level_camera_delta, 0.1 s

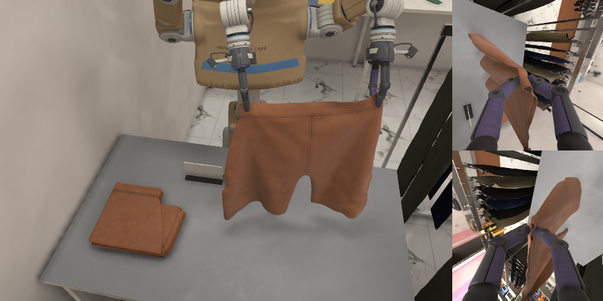R 29 613 710, 11 77 -63, 4 63 78, 0, tips 0 -2 146, 0 11 148. L 368 608 708, -5 77 -64, 2 -64 -77, 0, tips 0 7 146, 0 -9 148. Base. Camera 1177, -3 74 67, 100 4 0

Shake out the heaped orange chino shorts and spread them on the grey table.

R503479492500500500500t500528482i500457471 L503481492500500500501t500473482i500543469 B500500500
